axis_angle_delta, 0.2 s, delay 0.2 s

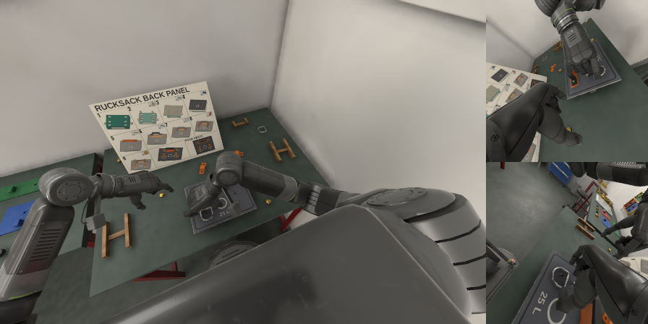R 273 21 908, 0 -1 -100, 4 100 -1, 33, tips 15 14 109, 15 80 110, 6 43 74, -10 41 65, -22 39 60. L 360 152 958, 0 0 -100, -27 96 0, 55, tips 15 1 125, 15 -94 126, 6 -44 74, -10 -40 66, -21 -39 59. Base. Head -23 55. Camera 57 -27 1464, 53 -22 -82, -39 -92 0

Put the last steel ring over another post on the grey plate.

right position: 0.2 -0.2 0.4; rotation: -0.30 -0.19 -0.93 0.5; gripper: 3.3; index: 0.0 0.0 0.0; middle: 0.0 0.0 0.0; ring: 0.0 0.0 0.0; little: 0.0 0.0 0.0
left position: 0.0 0.0 0.0; gripper: 5.5; thumb: 0.0 0.0 0.0; index: 0.0 0.0 0.0; middle: 0.0 0.0 0.0; ring: 0.0 0.0 -0.1; little: 0.0 0.0 -0.1
base: 0.0 0.0 0.0
